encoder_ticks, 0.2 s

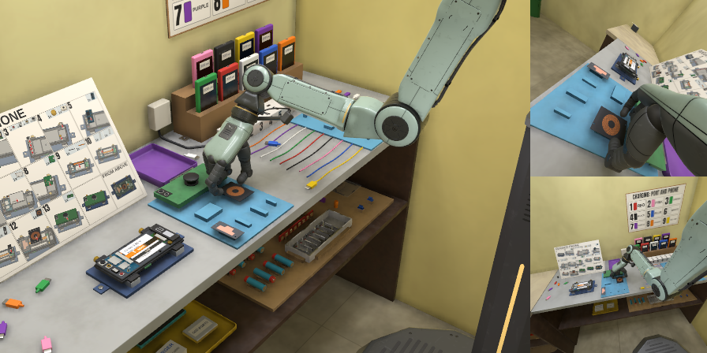R joints -9 13 87 35 -88 -70, 542 197 18, -1 0 -100, 14 99 0, 32, tips 21 22 132, 21 91 134, 8 54 77, -13 51 69. Torso joints 682. Camera -282 1248 874, 48 -70 -52, -82 -57 1
1949,2195,3032,2450,1047,1247,32,21,22,132,21,91,134,8,54,77,-13,51,69,682

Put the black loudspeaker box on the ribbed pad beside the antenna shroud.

1948,2197,3049,2450,1033,1257,33,21,21,133,21,91,134,8,53,84,-13,50,76,682
